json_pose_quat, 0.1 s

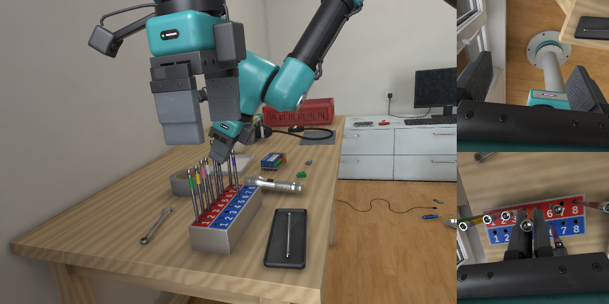R 727 -1 168, 50 -1 -86, -1 -100 0, 7. L 591 307 309, 0 0 -100, 0 -100 0, 94. Camera 440 610 369, 38 -88 -28, -92 -36 -12
{"right": {"position": [0.727, -0.001, 0.168], "rotation": [0.003, 0.965, -0.007, 0.262], "gripper": 0.007}, "left": {"position": [0.591, 0.307, 0.309], "rotation": [0.000, 1.000, 0.000, 0.000], "gripper": 0.094}}

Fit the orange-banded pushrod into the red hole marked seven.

{"right": {"position": [0.730, -0.001, 0.194], "rotation": [0.004, 0.965, -0.007, 0.261], "gripper": 0.000}}
